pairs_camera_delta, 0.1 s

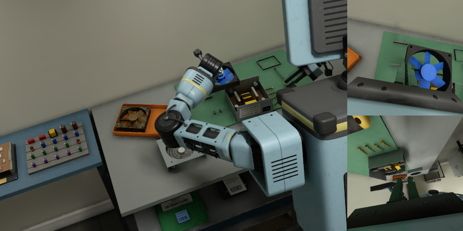R 449 -131 1561, -70 62 36, 24 68 -70, 15. L 136 -150 1661, 1 15 99, 96 -29 4, 4. Base. Camera 1235, -13 -69 -71

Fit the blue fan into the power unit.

R: position x=+0 y=+0 z=+0 | L: position x=+54 y=+15 z=-29 rotation rx=-1.1 ry=-0.7 rz=+0.9 grip=-4 | base forward=+0 left=+0 turn_left=+0.0
